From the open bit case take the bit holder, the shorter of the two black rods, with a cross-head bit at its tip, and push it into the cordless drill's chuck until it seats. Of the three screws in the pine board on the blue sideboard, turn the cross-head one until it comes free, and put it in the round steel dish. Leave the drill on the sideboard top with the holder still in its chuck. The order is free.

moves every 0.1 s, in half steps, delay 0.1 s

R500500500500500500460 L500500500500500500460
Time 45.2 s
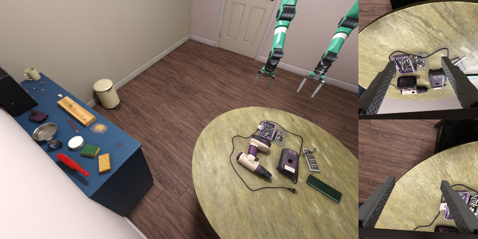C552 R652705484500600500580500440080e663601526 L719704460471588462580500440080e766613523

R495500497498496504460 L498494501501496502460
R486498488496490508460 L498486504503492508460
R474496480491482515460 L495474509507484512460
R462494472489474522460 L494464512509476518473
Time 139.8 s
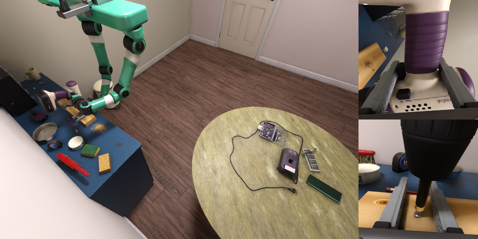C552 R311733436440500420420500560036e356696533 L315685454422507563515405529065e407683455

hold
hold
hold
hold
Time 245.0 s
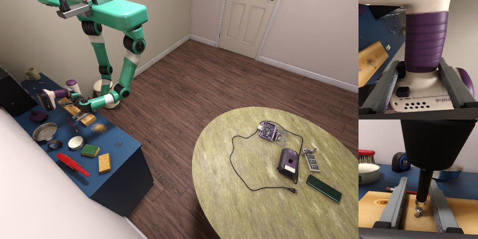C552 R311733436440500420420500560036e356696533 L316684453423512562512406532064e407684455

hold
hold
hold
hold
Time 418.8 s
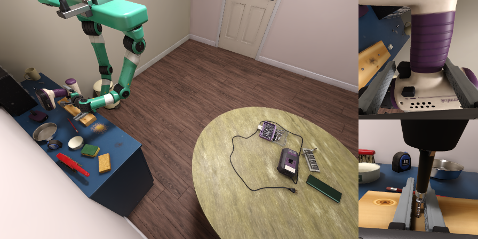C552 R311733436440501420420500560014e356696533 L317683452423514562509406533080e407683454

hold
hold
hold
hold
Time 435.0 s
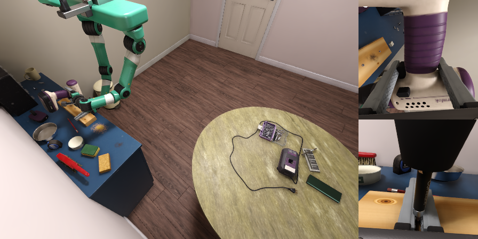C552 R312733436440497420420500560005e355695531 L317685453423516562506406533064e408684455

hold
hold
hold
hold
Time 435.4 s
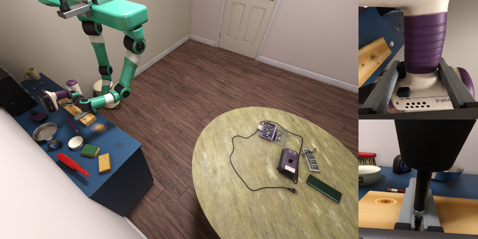C552 R312733436440497420420500560005e355695531 L317685453423516562506406533064e408684455

hold
hold
hold
hold
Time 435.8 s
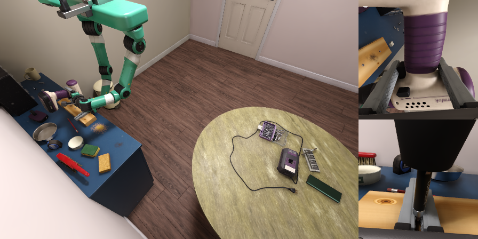C552 R312733436440497420420500560005e355695531 L317684453423516562506406533064e408684455

L499500498
R496502498505502496510 L499496498
L499494498
L499492498
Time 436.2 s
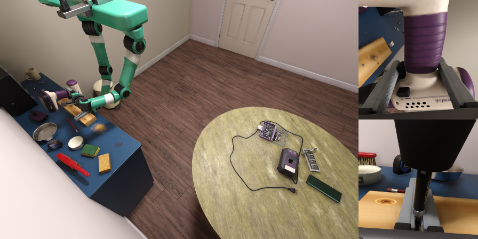C552 R312733436440497420420500560005e355695531 L317684453423516562506406533064e408684455

L499492498
hold
R497506500
hold
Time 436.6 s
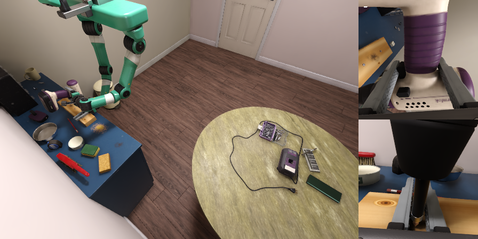C552 R312733436440499420420500560015e356695532 L317685453423517562506406534064e408684455

L499488498
L499486498
L499484498
L499484498
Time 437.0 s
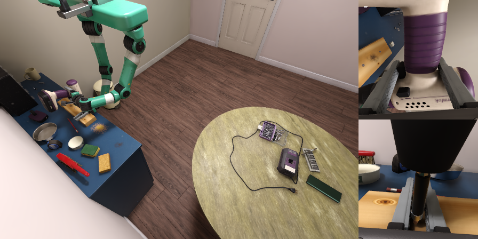C552 R311733436440500420420500560015e356695532 L317684453423517562506406534064e408684455

hold
L500486497
L500490497498500504500
L499490496
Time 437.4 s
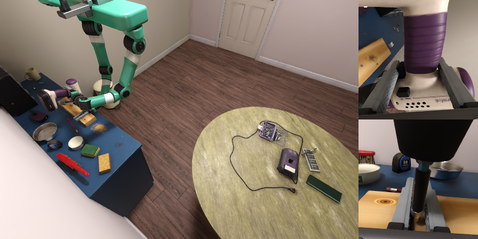C552 R311733436440500420420500560015e355695532 L317682453423517562506406534064e408684455

hold
L499494498497500502500
hold
hold
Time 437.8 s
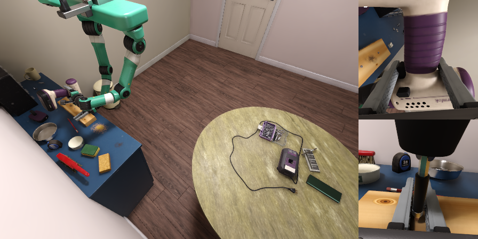C552 R311733436440500420420500560015e355695532 L317682453423517562507406534064e408683455

hold
hold
hold
R495498497 L498494497
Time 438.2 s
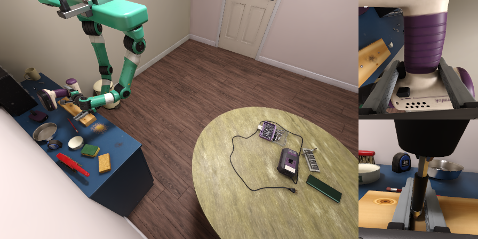C552 R311733436440500420420500560015e356695532 L318682453423517561507406534064e408684455

L496494498
R495498497
hold
hold
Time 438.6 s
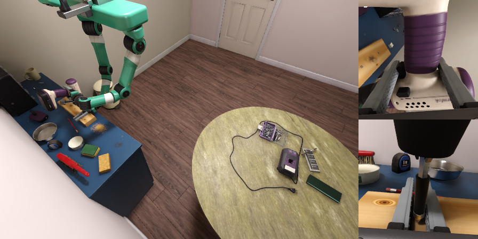C552 R311733436440500420420500560015e355695532 L317682453423517562507406534064e407683455

hold
hold
hold
hold
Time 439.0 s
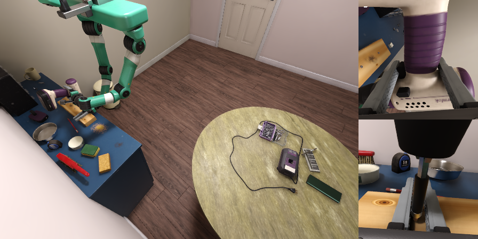C552 R311733436440500420420500560015e355695532 L317682453423517561507406534064e407683455

hold
hold
hold
hold
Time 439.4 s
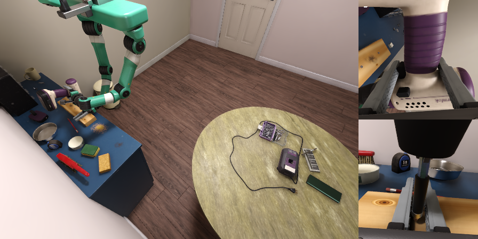C552 R311733436440500420420500560015e355695532 L317682453423517561507406534064e407683455

hold
hold
hold
hold
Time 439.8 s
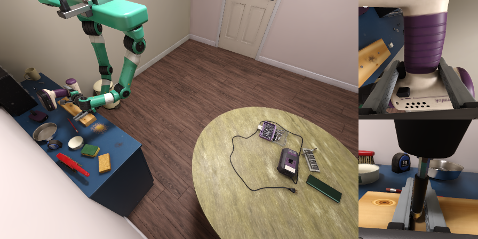C552 R311733436440500420420500560015e355695532 L317682453423517561507406534064e407683455

hold
hold
hold
hold
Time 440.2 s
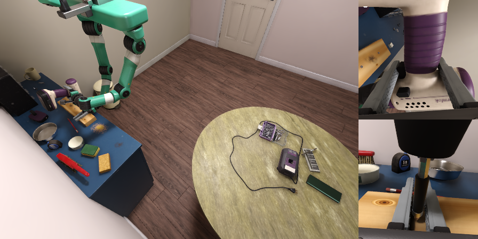C552 R311733436440500420420500560015e355695532 L317682453423517561507406534064e407683455

hold
hold
hold
hold
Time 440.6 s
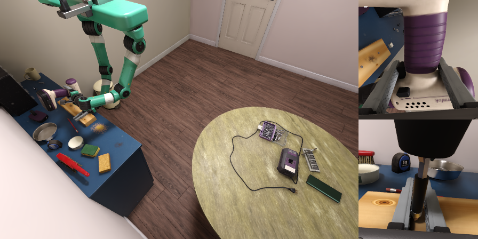C552 R311733436440500420420500560015e355695532 L317682453423517561507406534064e407683455

hold
hold
hold
hold
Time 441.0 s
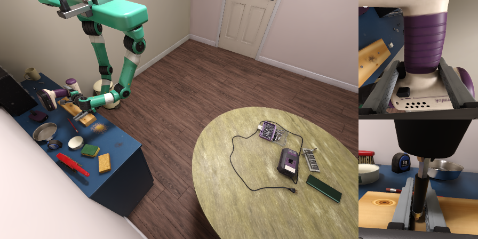C552 R311733436440500420420500560015e355695532 L317682453423517561507406534064e407683455

hold
hold
hold
hold
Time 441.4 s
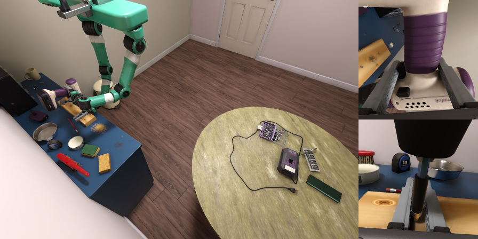C552 R311733436440500420420500560015e355695532 L317682453423517561507406534064e407683455

hold
hold
hold
hold
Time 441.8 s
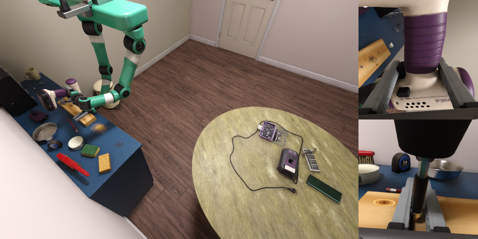C552 R311733436440500420420500560015e355695532 L317682453423517561507406534064e407683455

hold
hold
hold
hold
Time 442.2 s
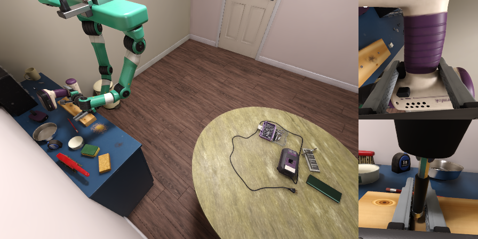C552 R311733436440500420420500560015e355695532 L317682453423517561507406534064e407683455

hold
hold
hold
hold
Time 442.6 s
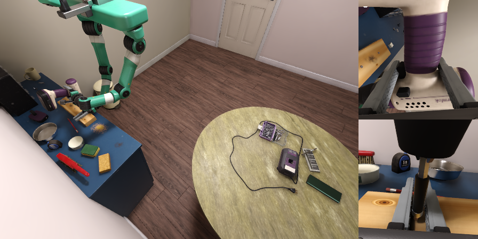C552 R311733436440500420420500560015e355695532 L317682453423517561507406534064e407683455

hold
hold
hold
hold
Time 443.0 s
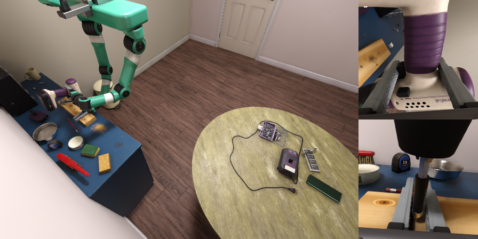C552 R311733436440500420420500560015e355695532 L317682453423517561507406534064e407683455

L499498498
L498502497
L498506497
L496508495
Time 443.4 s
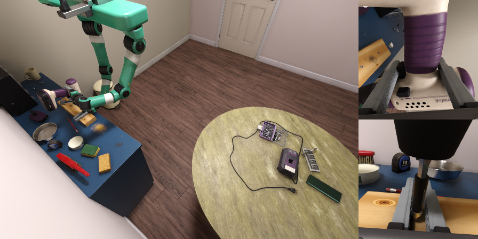C552 R311733436440500420420500560015e355695532 L317682453423517561507406534064e407683455

L498508497
L498510497497500502500
L498510497
L498508497
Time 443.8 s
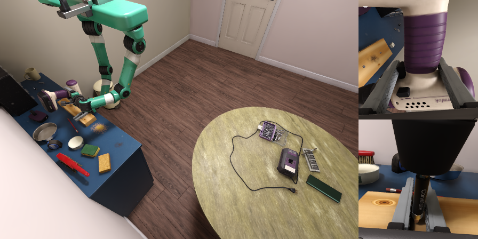C552 R311733436440500420420500560015e355695532 L317685453423517561507406534064e407683455

L498506497
L500506497
L499508498
L500510500
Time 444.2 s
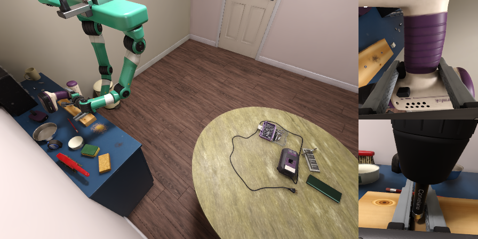C552 R311733436440500420420500560015e355695532 L317686453423516562507406534064e407683455

L500510500
hold
hold
hold
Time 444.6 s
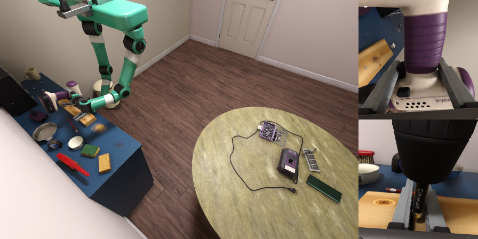C552 R311733436440500420420500560015e355695532 L316686452423516562508406534064e407683455

hold
hold
hold
hold
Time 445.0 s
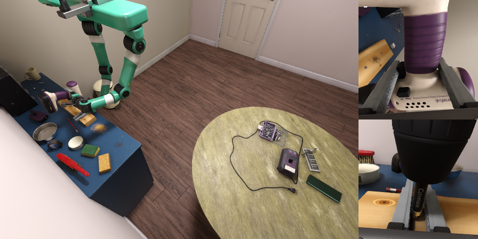C552 R311733436440500420420500560015e355695532 L316686452423516561508406534064e407683455

hold
hold
hold
hold
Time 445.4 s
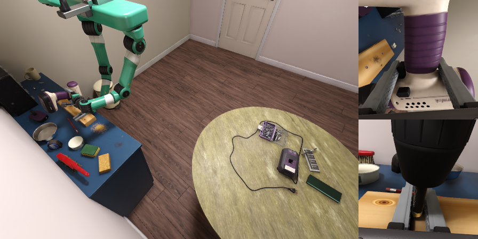C552 R311733436440500420420500560015e355696532 L316687453423516561509407535064e407684455

hold
hold
hold
hold
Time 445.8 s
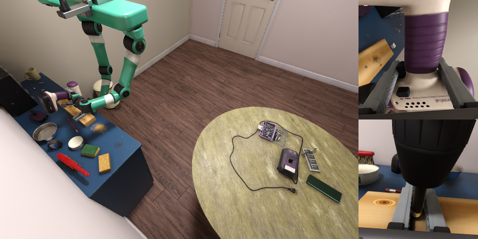C552 R311733435440500420420500560016e355695532 L316687453423516561509407535065e407683455

hold
hold
hold
hold
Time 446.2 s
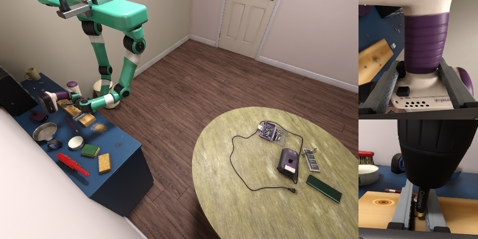C552 R310733435440500420420500560016e355695532 L316687453423516562509407535064e407684455

hold
hold
hold
hold
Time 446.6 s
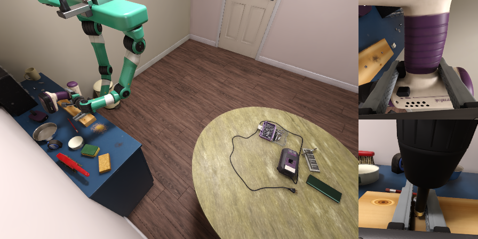C552 R311733435440500420420500560015e355695532 L316687453423516561509407535064e408684455

hold
hold
hold
hold
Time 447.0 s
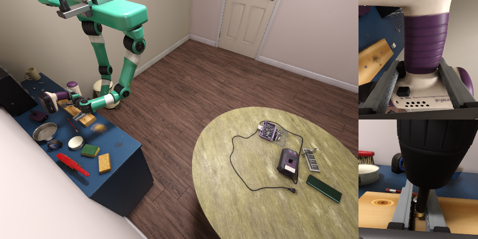C552 R311733435440500420420500560015e355695532 L316687453423516561508407535064e407684455

hold
hold
hold
hold
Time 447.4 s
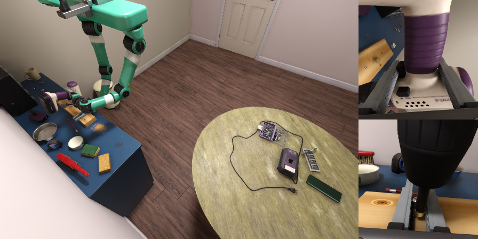C552 R311733435440500420420500560015e355695532 L316687453423516562508407535064e407684455

hold
hold
hold
hold
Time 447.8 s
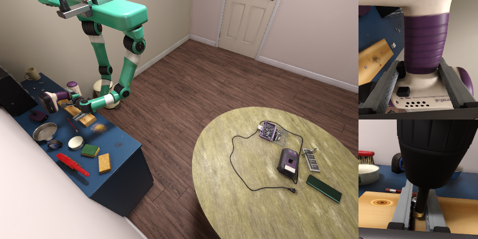C552 R311733435440500420420500560015e355695532 L316687453423516562509407535064e407684455

hold
hold
hold
hold
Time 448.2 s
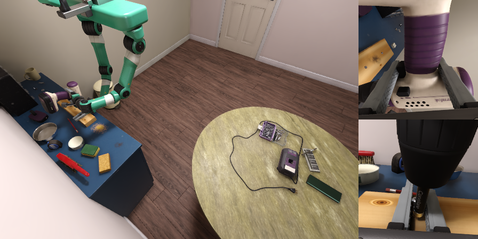C552 R311733435440500420420500560016e355695532 L317687453423516561508407535064e408684455

hold
hold
hold
hold
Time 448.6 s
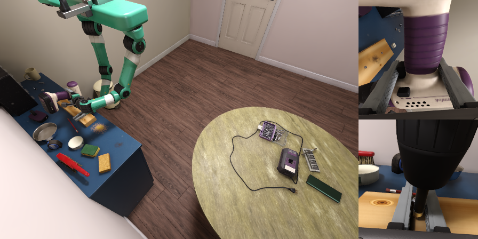C552 R311733435440500420420500560016e355695532 L316687453423516561509407535064e408684455

R500500500
hold
hold
hold
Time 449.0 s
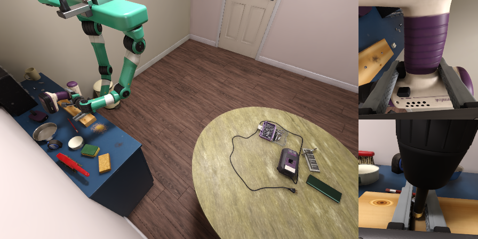C552 R311733435440500420420500560016e355695532 L316687453423516561509407535064e408684455

hold
hold
hold
hold
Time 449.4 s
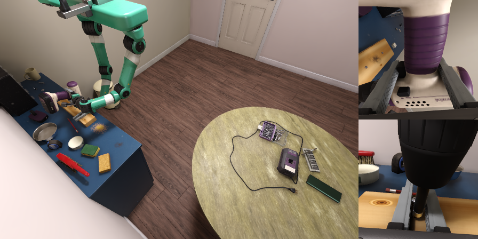C552 R311733435440500420420500560016e355695532 L316687453423517561508407535064e408684455

hold
hold
hold
hold
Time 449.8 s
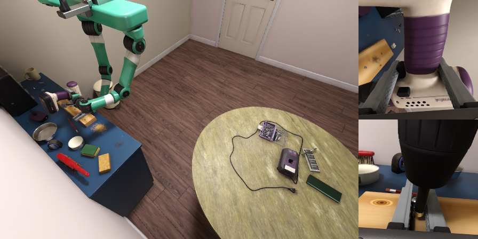C552 R311733435440500420420500560015e355695532 L316687453423516561508407535064e408684455

hold
L500506500
L500514500502500499516
L500518500
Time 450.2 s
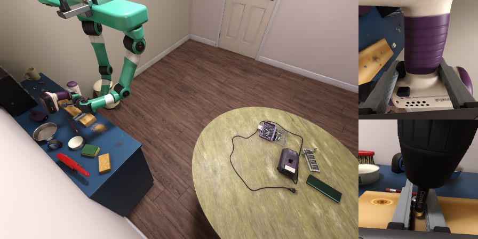C552 R311733435440500420420500560016e355695532 L316687453423516562508407535064e407684455

L500514500
L500508497
L502512499
L502514499
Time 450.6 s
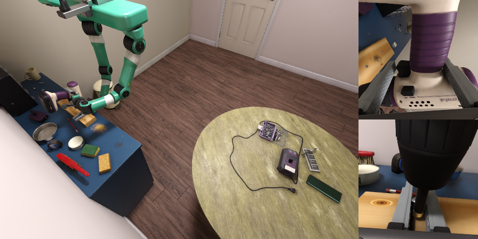C552 R311733435440500420420500560016e355695532 L316689452423516562508406534080e407683455

hold
L501516502
hold
hold
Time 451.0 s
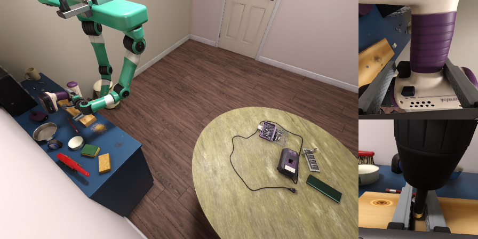C552 R311733435440500420420500560016e355695532 L316689452423515562508406534080e407683455

R501500502500500500506
L502514503
hold
hold
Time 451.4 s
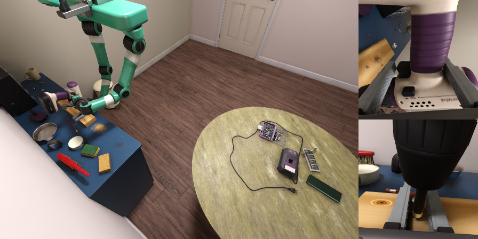C552 R311733435440500420420500560022e355695532 L316689452423515562509406534080e407683455

R502500503
R504500505
R505498506
R509492511
R513486513
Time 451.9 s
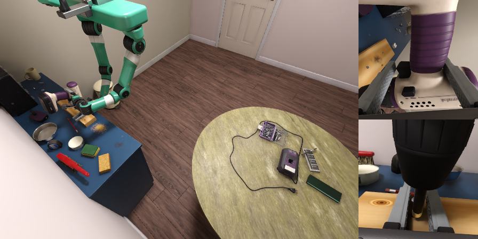C552 R311733436440500420420500560022e356696532 L316689452423515562509406534080e407683454

R514480517
R514476517
R512476516
R511478514500498500491
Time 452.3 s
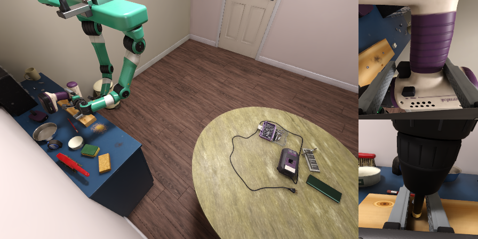C552 R312730438440500420420500560022e356696537 L316689452423515562509406534080e407683454

R509482511
R507488509500500500500
R505492506
hold
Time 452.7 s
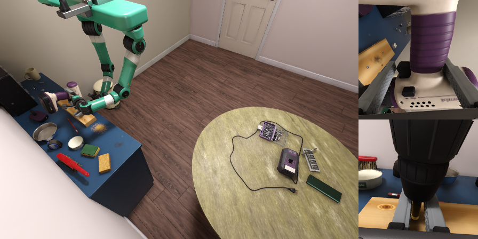C552 R314727440440500420420500560013e357696542 L316689452423515562509406534080e407683454

R502496503
R501498502
hold
R501498502
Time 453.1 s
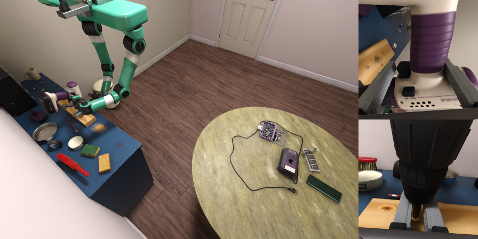C552 R314726440440500420420500560013e357696542 L316689452423515562508406534080e407683454

hold
hold
R501498502
hold
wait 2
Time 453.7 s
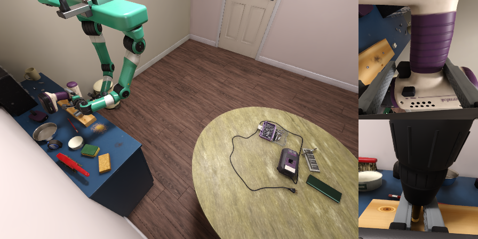C552 R314725440440500420420500560012e357696542 L316689452423515562508406534080e407683454

R501496502
hold
R501494502
R501492502
R501490502 L504512505
R501486502 L504510505
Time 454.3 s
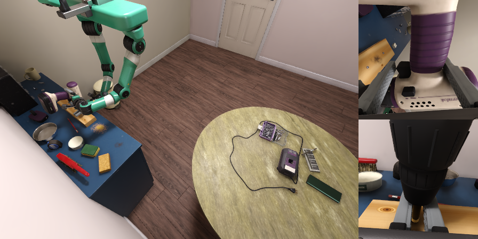C552 R314725440440499420420500560012e357696542 L316689452423515562508406534080e407683454

R501484502 L504506505
R499480498 L501504504
R496480495 L500502503
R493482495 L500504503
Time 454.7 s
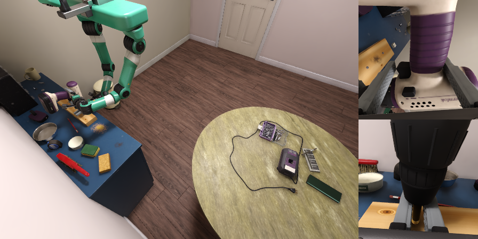C552 R315724441440498420420500560012e357696543 L316688452423515562508406533080e407683454

L501506504
hold
hold
hold
